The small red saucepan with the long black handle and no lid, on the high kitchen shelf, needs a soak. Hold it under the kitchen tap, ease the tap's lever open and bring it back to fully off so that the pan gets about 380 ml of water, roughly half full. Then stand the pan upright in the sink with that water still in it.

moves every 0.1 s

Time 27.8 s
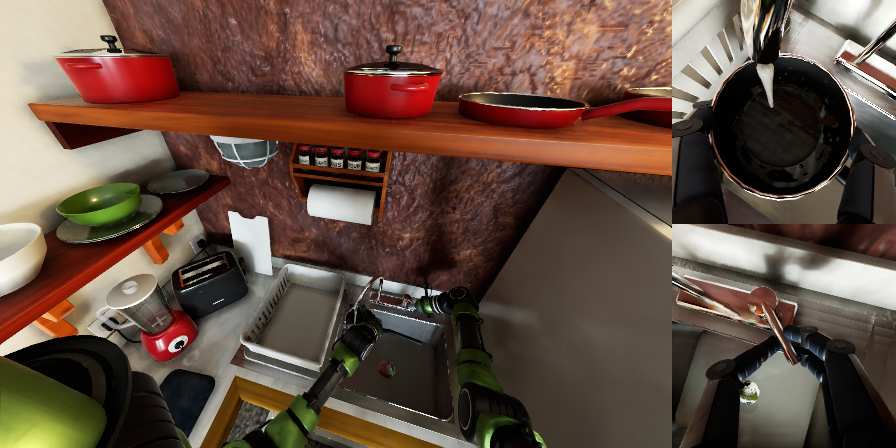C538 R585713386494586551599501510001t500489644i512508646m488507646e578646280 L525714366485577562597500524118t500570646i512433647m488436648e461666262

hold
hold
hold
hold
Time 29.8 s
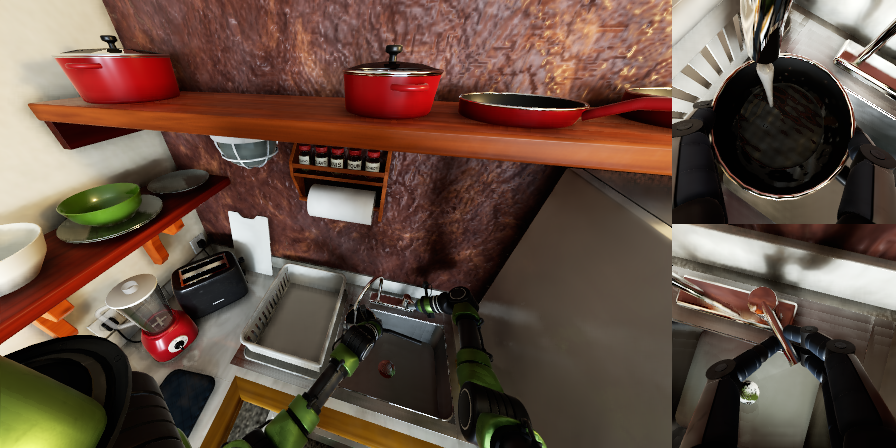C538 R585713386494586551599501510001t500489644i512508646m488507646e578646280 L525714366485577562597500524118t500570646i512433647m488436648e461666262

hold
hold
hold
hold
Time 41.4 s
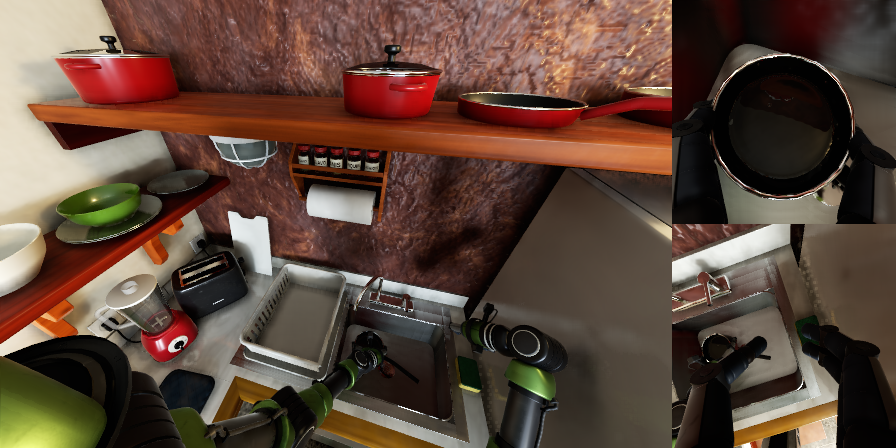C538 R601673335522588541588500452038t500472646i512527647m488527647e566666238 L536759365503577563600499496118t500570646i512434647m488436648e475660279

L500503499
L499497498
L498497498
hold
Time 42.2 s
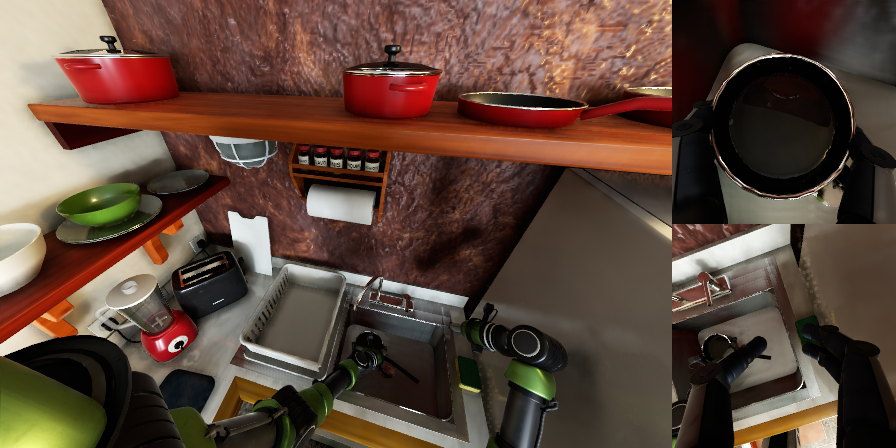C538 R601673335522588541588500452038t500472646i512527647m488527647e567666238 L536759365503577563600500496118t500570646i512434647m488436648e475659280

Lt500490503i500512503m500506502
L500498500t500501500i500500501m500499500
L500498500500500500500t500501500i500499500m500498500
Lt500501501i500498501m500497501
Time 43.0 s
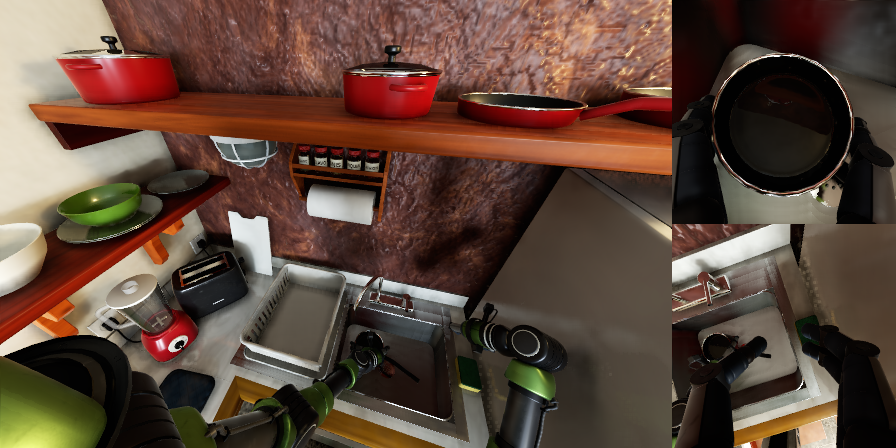C538 R601673335522588541588500452038t500472646i512527647m488527647e567666238 L537759365503577563600500496126t500580643i512423646m488425646e476659281

Lt500503498i500496497m500495497
Lt500499500
hold
L499498498t500498501m500501500
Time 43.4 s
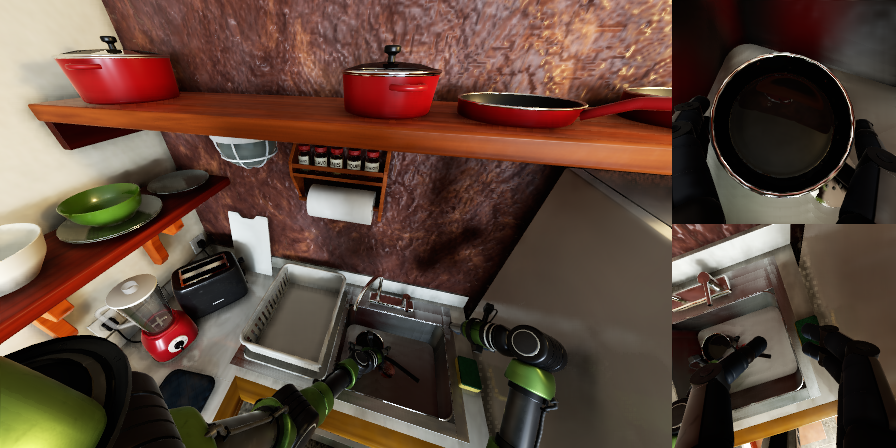C538 R601673335522588541588500452038t500472646i512527647m488527647e567666238 L537759365503577563600500496126t500584640i512417641m488417642e476659281

L499493495
L499485491
L499475485
L498466480
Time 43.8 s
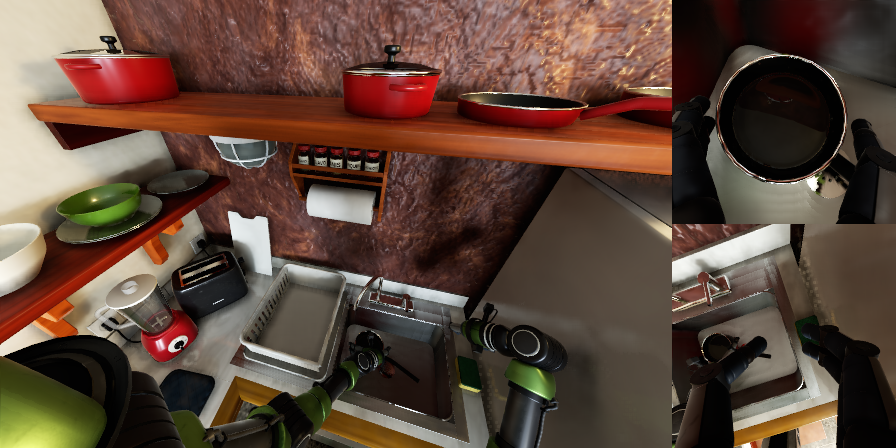C538 R601673335522588541588500452038t500472646i512527647m488527647e566666238 L537756363503578563600500496126t500583641i512417641m488418642e472662275

L497459475500500500500
L496453473499501500500
L496448470497502500500
L496444469496503500500
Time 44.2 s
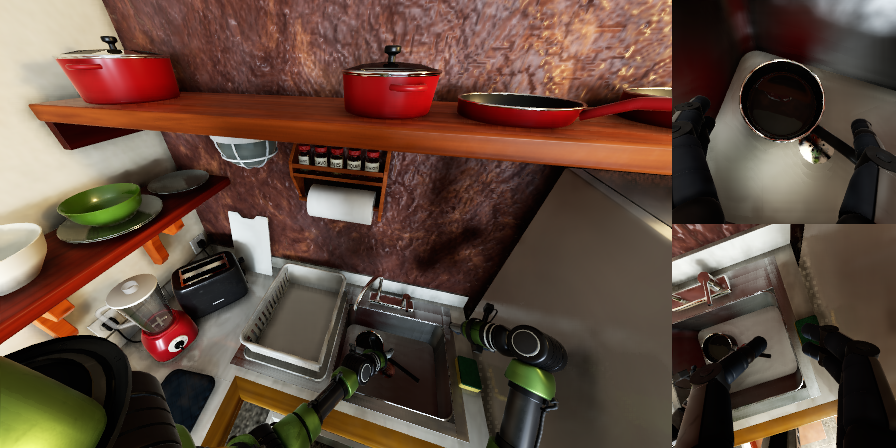C538 R601673335522588541588500452038t500472646i512527647m488527647e567666238 L537742355504578562600500495126t500583641i512417641m488418642e462666263

L496441468495504501500
L494440468494505501500
L488439469494505501500
L482439472494505501500
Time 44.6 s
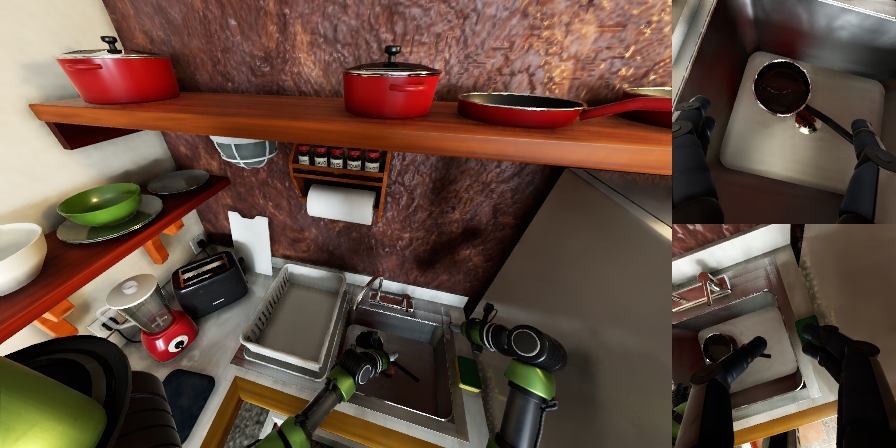C538 R601673335522588541588500452038t500472646i512527647m488527647e567666238 L536726346506582558600500490126t500583641i512417641m488418642e454667254

L474440477495505501500
L467441481496504500500
L461444485496504500500
L457446488
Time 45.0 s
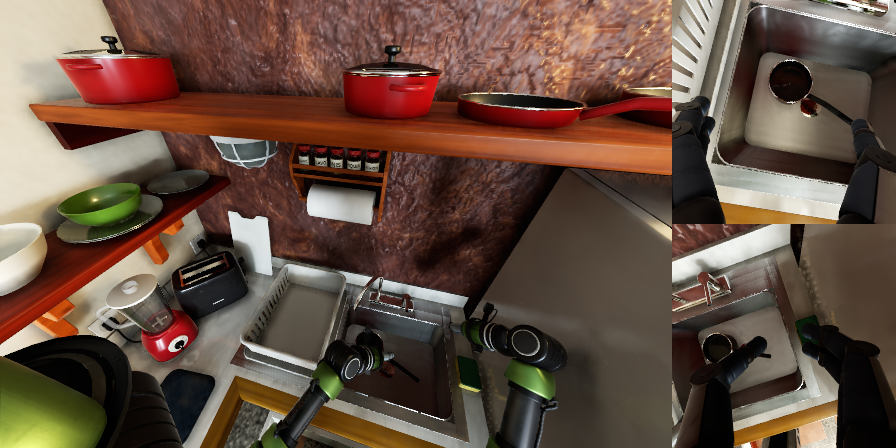C538 R601673335522588541588500452038t500472646i512527647m488527647e567666239 L526704338509585552599499485126t500583641i512417641m488418642e447667247

L457450491498502501500
L460455493498502501500
L467464496
L474474497
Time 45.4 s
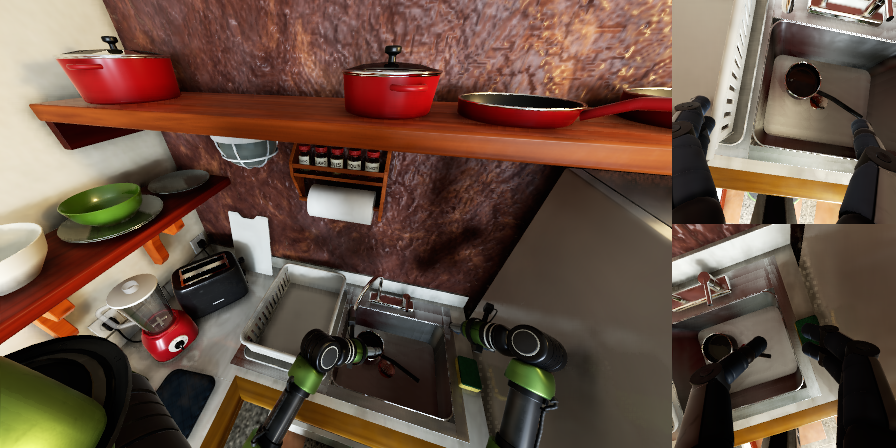C538 R601673335522588541588500452038t500472646i512527647m488527647e567666239 L513690335509586550598499482126t500583641i512417641m488418642e445666242

L484483498
L491491499
hold
hold
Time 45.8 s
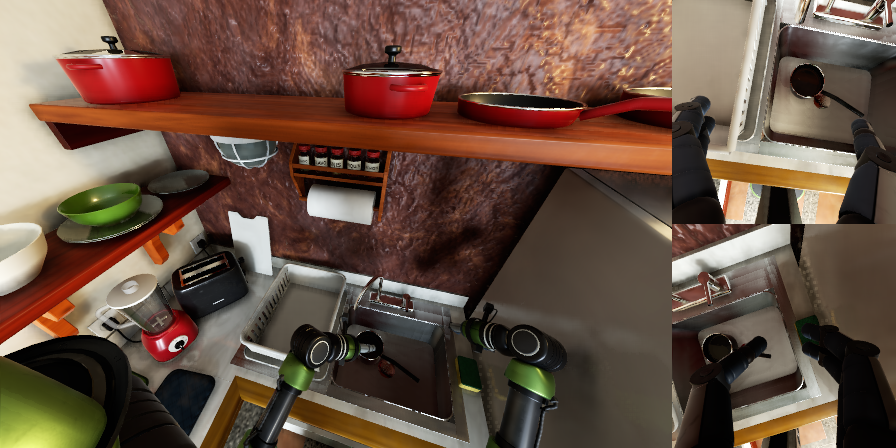C538 R601673335522588541588500452038t500472646i512527647m488527647e567666239 L509685335509586550598500482126t500583641i512417641m488418642e445666241

hold
hold
hold
hold
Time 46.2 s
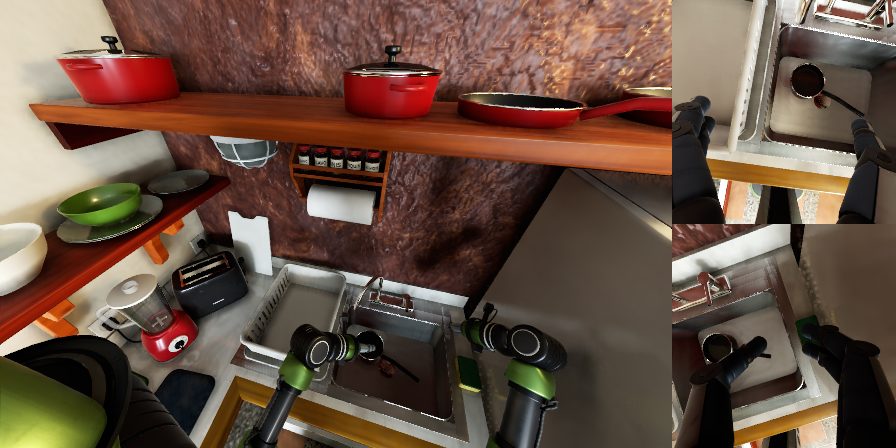C538 R601673335522588541588500452038t500472646i512527647m488527647e567666239 L509685335509586550598500482126t500583641i512417641m488418642e445666241

hold
hold
hold
hold
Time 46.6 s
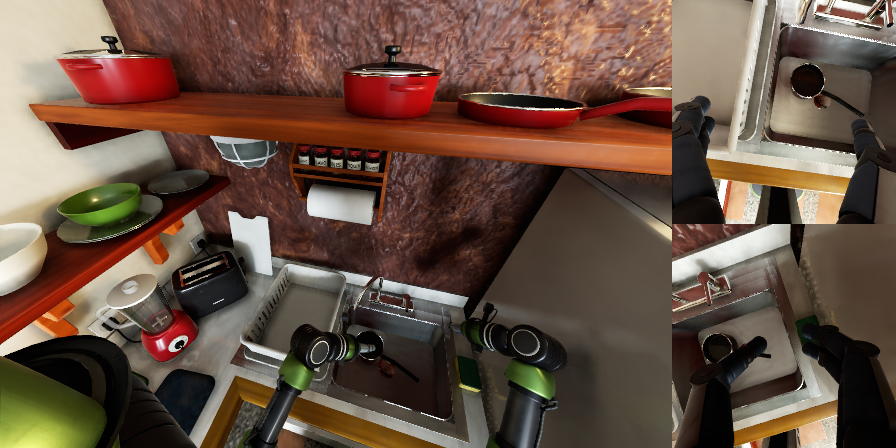C538 R601673335522588541588500452038t500472646i512527647m488527647e567666239 L509685335509586550598500482126t500583641i512417641m488418642e445666241

hold
hold
hold
hold
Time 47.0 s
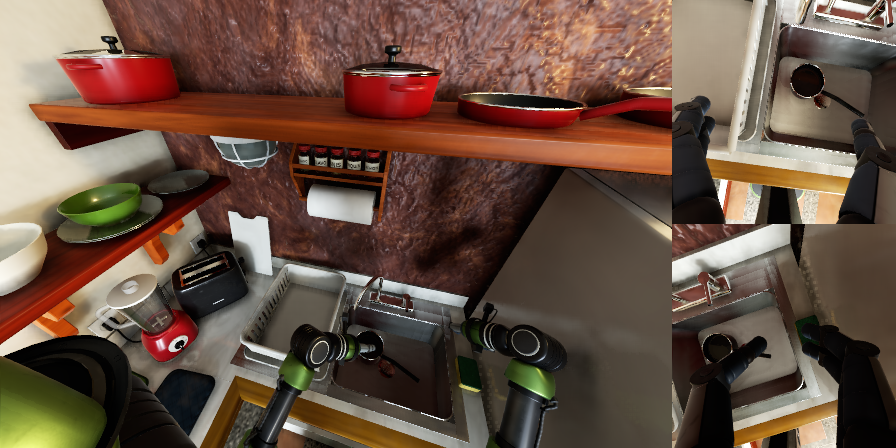C538 R601673335522588541588500452038t500472646i512527647m488527647e567666239 L509685335509586550598500482126t500583641i512417641m488418642e445666241

hold
hold
hold
hold
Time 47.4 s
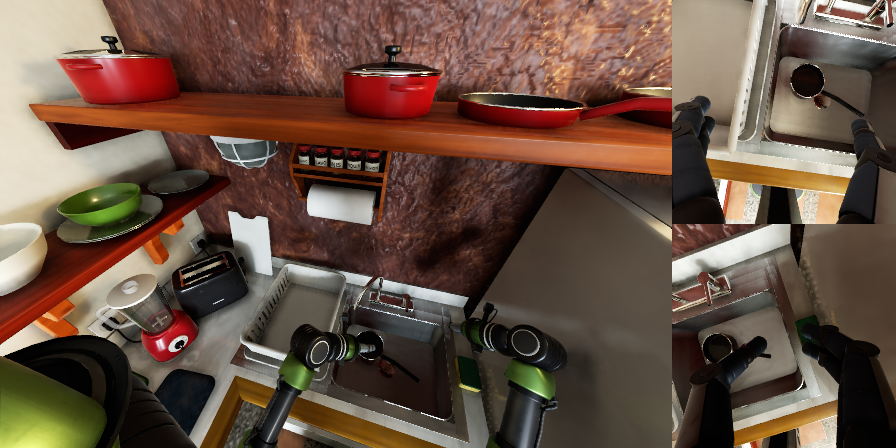C538 R601673335522588541588500452038t500472646i512527647m488527647e567666239 L509685335509586550598500482126t500583641i512417641m488418642e445666241

done
